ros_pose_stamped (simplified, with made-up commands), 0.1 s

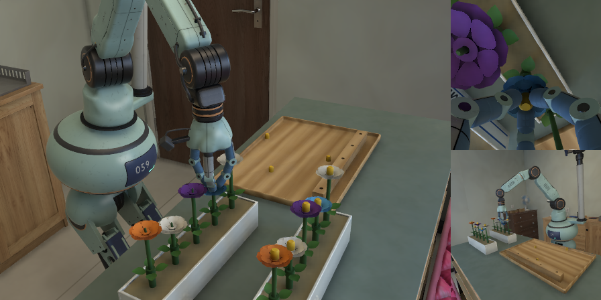R 463 -253 173, 1 1 -100, -41 91 1, 10, tips 0 -13 146, 12 6 147, -11 6 147. Base. Camera 918 -985 699, -44 77 -46, 87 48 -3
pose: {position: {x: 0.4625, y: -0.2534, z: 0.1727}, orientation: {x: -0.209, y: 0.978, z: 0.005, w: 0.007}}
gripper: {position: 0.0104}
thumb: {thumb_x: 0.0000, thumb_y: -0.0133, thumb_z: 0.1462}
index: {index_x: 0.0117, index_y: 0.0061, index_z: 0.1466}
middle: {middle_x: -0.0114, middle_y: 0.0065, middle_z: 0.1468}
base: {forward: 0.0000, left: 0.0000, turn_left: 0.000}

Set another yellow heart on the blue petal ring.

pose: {position: {x: 0.4626, y: -0.2535, z: 0.1725}, orientation: {x: -0.209, y: 0.978, z: 0.005, w: 0.007}}
gripper: {position: 0.0131}
thumb: {thumb_x: 0.0000, thumb_y: -0.0153, thumb_z: 0.1462}
index: {index_x: 0.0137, index_y: 0.0076, index_z: 0.1466}
middle: {middle_x: -0.0135, middle_y: 0.0080, middle_z: 0.1469}
base: {forward: 0.0000, left: -0.0002, turn_left: 0.000}
